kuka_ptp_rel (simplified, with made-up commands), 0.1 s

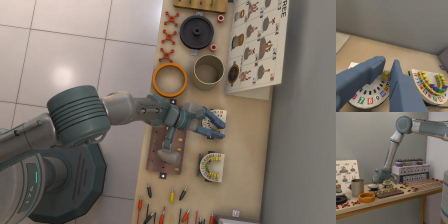R joints -31 70 91 49 -49 162, 731 248 72, 88 -15 -45, -15 -99 3, 15. Torso joints 380. Base. Camera 559 135 1301, 0 13 -99, 99 13 1

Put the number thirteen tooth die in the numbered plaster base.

PTP_REL {A1 -0.11, A2 -1.03, A3 -0.15, A4 2.88, A5 1.90, A6 -3.33}
